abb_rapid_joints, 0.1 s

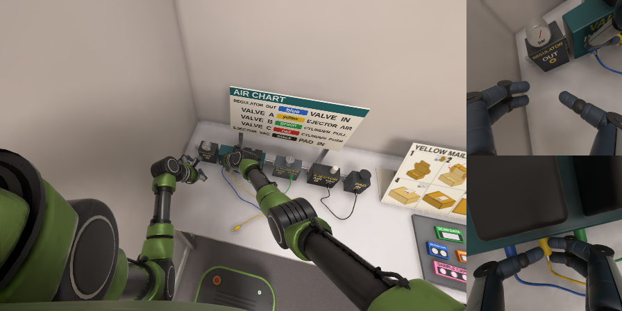R joints -34 34 33 37 -33 101, 605 139 39, 29 -4 -96, -15 -99 0, 5, tips 0 -9 126, 12 13 132, -12 13 131. L joints 19 -7 97 33 -81 27, 535 298 115, 70 12 -70, -31 -84 -44, 40, tips 0 29 130, 12 -28 130, -12 -28 131. Torso joints 822. Base. Camera 99 19 964, 52 13 -84, 24 -97 0
T_ROB_R: MoveAbsJ [-33.5,33.6,33.2,37.1,-33.2,100.6], vmax, fine, tool0;
T_ROB_R: g_MoveTo 5.0;
T_ROB_R: Set_thumb [0.0,-8.9,126.3];
T_ROB_R: Set_index [11.5,13.1,131.8];
T_ROB_R: Set_middle [-11.5,13.4,130.6];
T_ROB_L: MoveAbsJ [18.9,-6.6,97.4,32.9,-80.5,26.9], vmax, fine, tool0;
T_ROB_L: g_MoveTo 40.4;
T_ROB_L: Set_thumb [0.0,29.3,129.6];
T_ROB_L: Set_index [11.5,-28.0,130.4];
T_ROB_L: Set_middle [-11.5,-28.4,130.7];
Set_torso [821.9];
Set_base [0.0,0.0,0.0];

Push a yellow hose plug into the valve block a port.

T_ROB_R: MoveAbsJ [-32.4,39.2,23.5,42.4,-30.5,93.9], vmax, fine, tool0;
T_ROB_R: g_MoveTo 0.0;
T_ROB_R: Set_thumb [0.0,8.4,114.0];
T_ROB_R: Set_index [11.5,-6.1,118.8];
T_ROB_R: Set_middle [-11.5,-3.1,120.9];
T_ROB_L: MoveAbsJ [18.8,-6.3,97.0,32.9,-80.5,27.0], vmax, fine, tool0;
T_ROB_L: g_MoveTo 40.1;
T_ROB_L: Set_thumb [0.0,29.7,129.3];
T_ROB_L: Set_index [11.5,-28.1,130.8];
T_ROB_L: Set_middle [-11.5,-28.2,130.6];
Set_base [0.1,0.0,0.0];
